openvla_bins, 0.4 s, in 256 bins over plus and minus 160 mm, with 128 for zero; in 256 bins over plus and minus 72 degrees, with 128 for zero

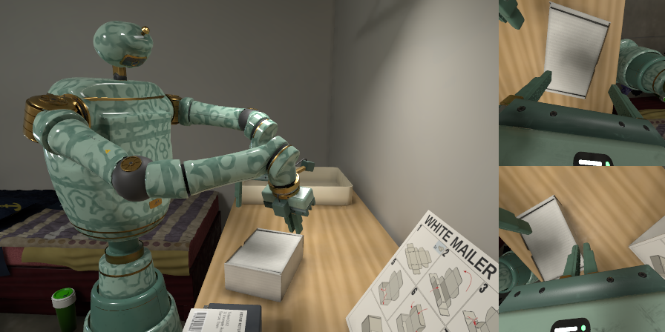R 113 151 784, 25 80 54, 81 12 -57, 8. L 25 109 893, -3 99 12, -94 -7 35, 108. Base. Camera 502, -1 -97 -23

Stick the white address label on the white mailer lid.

71 155 58 97 133 101 57 142 132 126 114 107 122 142 128 128 128
